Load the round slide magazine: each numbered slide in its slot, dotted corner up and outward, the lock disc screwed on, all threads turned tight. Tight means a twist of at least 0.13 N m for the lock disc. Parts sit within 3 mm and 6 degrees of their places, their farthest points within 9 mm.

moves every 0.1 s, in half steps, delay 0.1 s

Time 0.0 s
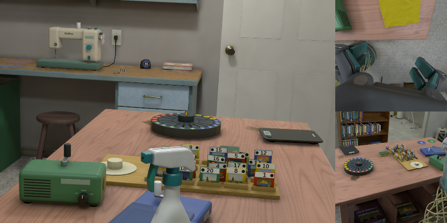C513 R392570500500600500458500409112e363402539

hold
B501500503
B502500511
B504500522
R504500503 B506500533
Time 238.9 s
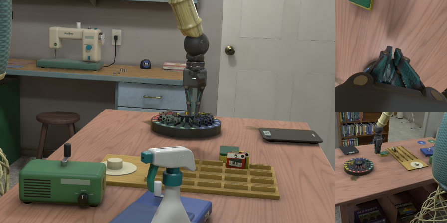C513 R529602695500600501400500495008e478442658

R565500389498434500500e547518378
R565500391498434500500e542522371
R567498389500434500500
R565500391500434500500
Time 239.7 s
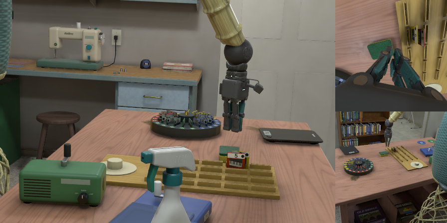C513 R558603648500600500451500413008e490455604

R545506424500454500500
R536506443500464500500
R522506463500474498500
R511506480500484498500
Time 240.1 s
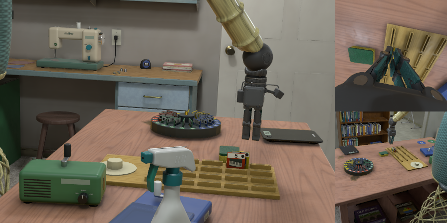C513 R568604632500600500482500402008e491463591

hold
hold
R498500502498500500500
hold
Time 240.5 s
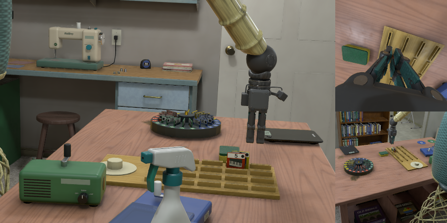C513 R569605630500600500487500401008e491464591

hold
R491500503
R483504505
R476512508
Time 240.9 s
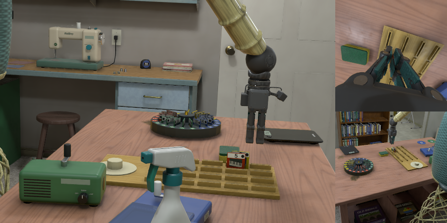C513 R567605630500600500487500401008e491463591

R472518510
R479524507
R489528502
R496530501e506524499
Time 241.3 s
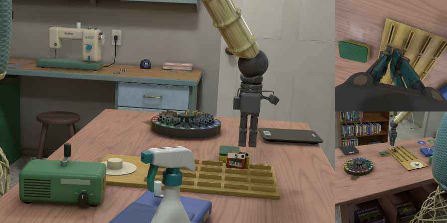C513 R563610632500600500487500401008e491464593

R498526500
R498522500
R500514502
hold
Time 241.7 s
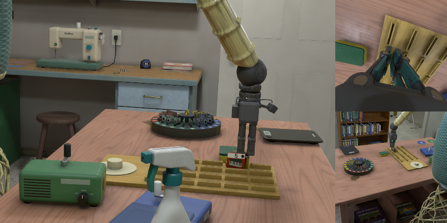C513 R563616631500600500487500401008e492468593

R500500502500502500492
hold
R498500500500500500500
hold
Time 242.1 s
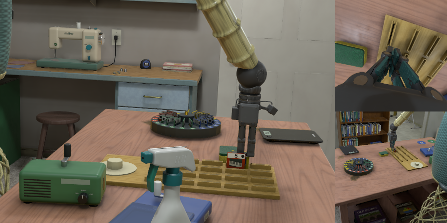C513 R563616632500600500486500401002e492468593

R500496500
R500484500
R500464502
R498432502
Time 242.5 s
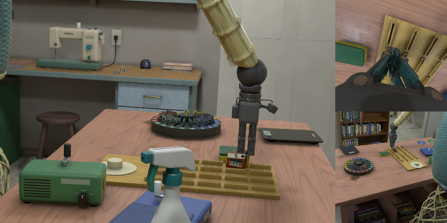C513 R563613631500600500486500401002e492465593

R494410513500496500500e480440485
R484414550500486500500
R471432590500474500500
R464456618498462502500e497468554
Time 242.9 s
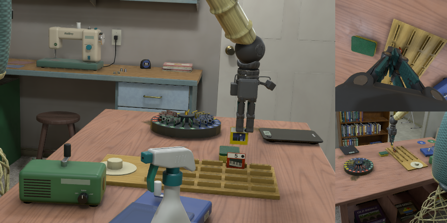C513 R559595642501600501497501400002e488452595

R461476627498454502500e504488560
R461490627500454500500e506496564
R461494625502454500500e507502566
R459498627502454500500e507508566
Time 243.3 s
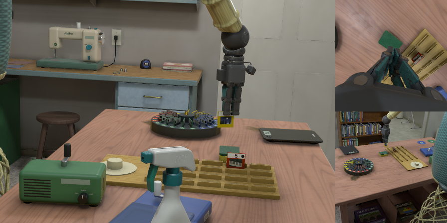C513 R551592669500600499531499405002e489450609

R458500629500454500500e507512570
R458500631500452500500e506516576
R460498631502454500500e502516571
R461500625502454500500e502522571
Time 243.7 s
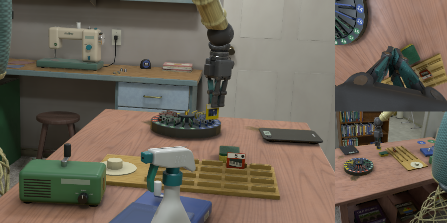C513 R542592698500600499562500422002e490453625

R461500625500454500500e500524575
R458500629500454500500e497526579
R460498629502454500500e495528578
R460500629502454500500e493534582
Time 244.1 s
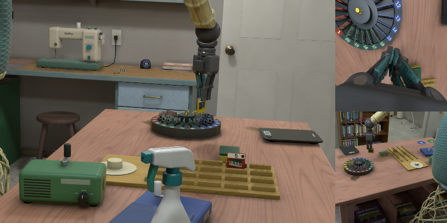C513 R533592726500600499586500449002e489459643

R461500627502454498500e489534579
R459504625500454498500e486540583
R461506627500454500500
R461514625500454500500
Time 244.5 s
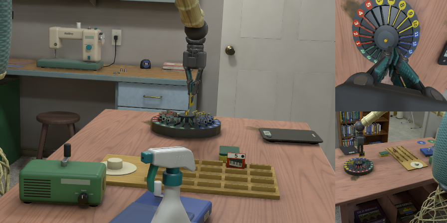C513 R525593754500600499598500482002e486468662

R462522617502456498500
R468534596502462498500e478560569
R481542566502470498500e486562548
R491540533502480500500
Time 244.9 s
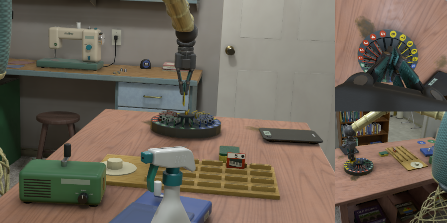C513 R518600775500600500599500511002e481481678

R499530508500488500500
R501514496
R500504498
hold
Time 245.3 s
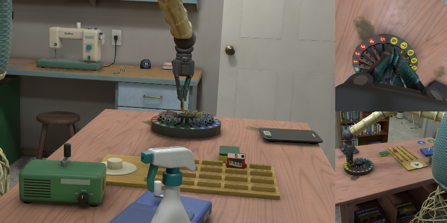C513 R518604776500600500599500516002e481485679

hold
hold
R500498498
hold
R502498498
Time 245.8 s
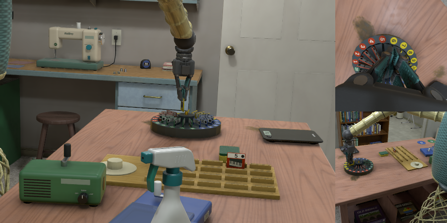C513 R518604776500600500599500516002e481485679

hold
hold
hold
hold
R498504500
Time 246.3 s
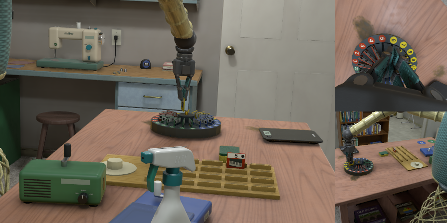C513 R518604776500600500599500516002e481485679

R498508502
R500510502
R500510502
R498510502
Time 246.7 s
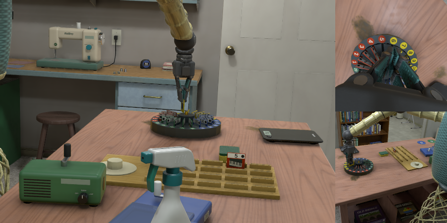C513 R518606776500600500599500516002e481486680

R497510504
R497510504
R498512502
R500512500
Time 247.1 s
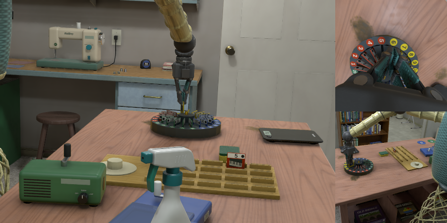C513 R518608777500600499599500516002e481488681

R500510500
R500510500
R500510500
R500510500
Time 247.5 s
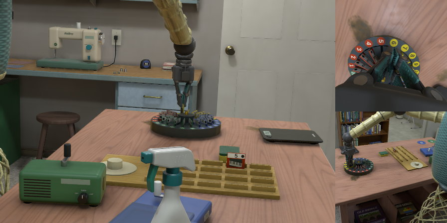C513 R518611777500600499599500516002e480490681

R500510500
R500510500
R500510500
R498512500
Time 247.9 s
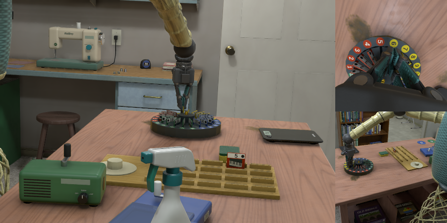C513 R518613777500600499599500516002e480492682

R498512500
R500510500
R500510500
R500510500
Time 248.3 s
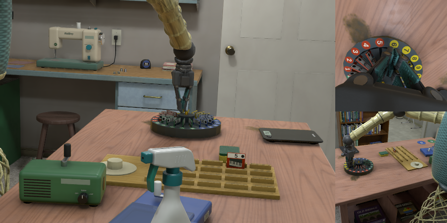C513 R518616777500600500599500516002e480494682

R500510500
R500510500
R500508500
hold
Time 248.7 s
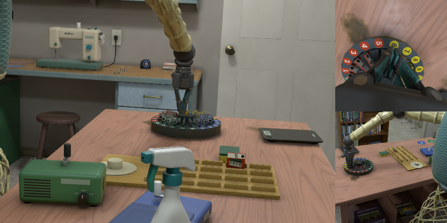C513 R518617777500600500599500516002e480495683

hold
R500500500
hold
hold
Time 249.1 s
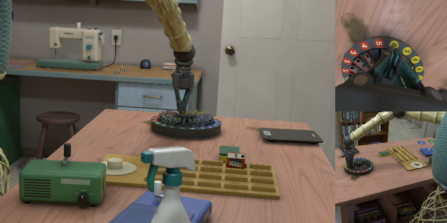C513 R518617777500600500599500516002e480495683

hold
R500500500500500500510
R500500500500500500503
hold
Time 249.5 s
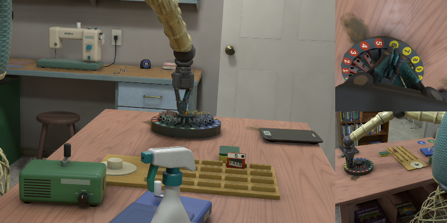C513 R518617777500600500599500516015e480495683

R498490500
R498478498
R505458481500504500500
R513442458500510500500
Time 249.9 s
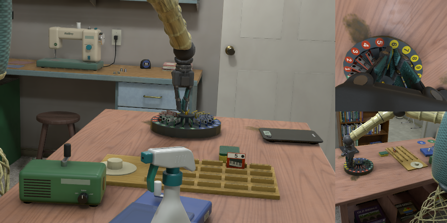C513 R518612775500600500599500515008e481490681

R525446425502522500500
R531462398500536500500e532438416
R538476383500542502500e531446410
R539486377500544502500e524448415
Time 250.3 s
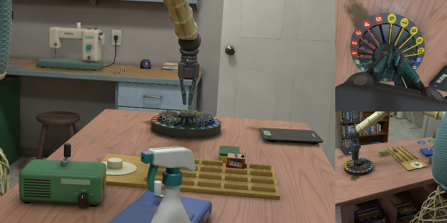C513 R525603755500600500600500491008e487475664

R539492377500544500500e519452420
R539496377500544500500e518462418
R539498377500544502500e515468421
R539500377498544502500e511472421
